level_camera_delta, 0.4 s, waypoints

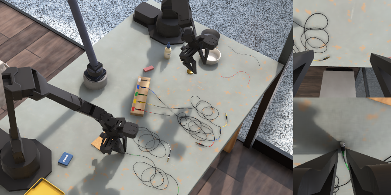R -12 1323 842, 44 89 -15, 33 -1 94, 9. L 280 1206 1175, 38 88 -27, 60 -2 80, 66. Camera 1338, 4 77 64, 100 -5 0

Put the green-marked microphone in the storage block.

R502500501500499499491 L500500500
